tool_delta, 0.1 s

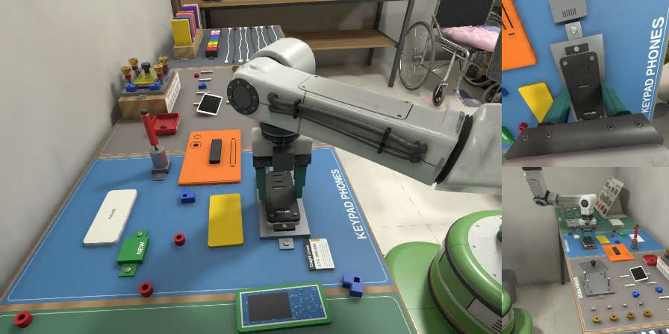R 38 376 419, 0 100 0, 100 0 3, 57. Base. Camera 1208, -3 61 79, 100 4 0

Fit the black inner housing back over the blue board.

R500500507500500500491 B500500500
